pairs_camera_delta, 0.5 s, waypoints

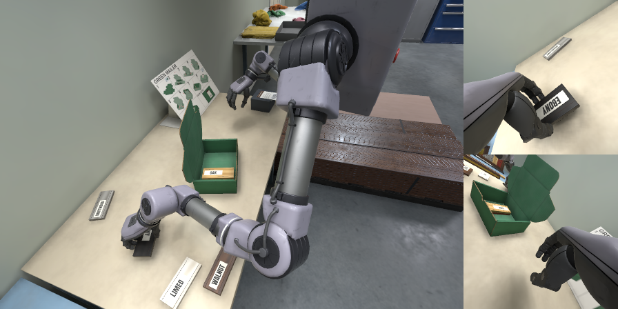R 33 -235 1094, -8 77 63, -88 24 -41, 31, tips 14 24 124, 23 70 125, 5 70 125, -13 71 121, -33 70 110. L -276 258 730, 7 73 68, 100 -3 -8, 50, tips 14 -14 124, 23 -79 126, 5 -79 126, -13 -76 122, -33 -72 109. Base. Camera 714, -7 -72 -68

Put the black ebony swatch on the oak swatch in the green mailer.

R: position x=+0 y=+0 z=+0 grip=-1 thumb thumb_x=+0 thumb_y=+0 thumb_z=+0 index index_x=+0 index_y=+0 index_z=+0 middle middle_x=+0 middle_y=-1 middle_z=+0 ring ring_x=+0 ring_y=-1 ring_z=+0 little little_x=+0 little_y=-1 little_z=+0 | L: position x=+109 y=-51 z=+7 rotation rx=-2.1 ry=+5.0 rz=+9.2 grip=-15 thumb thumb_x=+3 thumb_y=-26 thumb_z=-5 index index_x=-1 index_y=+15 index_z=-2 middle middle_x=+0 middle_y=+10 middle_z=-2 ring ring_x=+0 ring_y=+1 ring_z=+0 little little_x=+0 little_y=+0 little_z=+0 | base forward=+0 left=+0 turn_left=+0.0
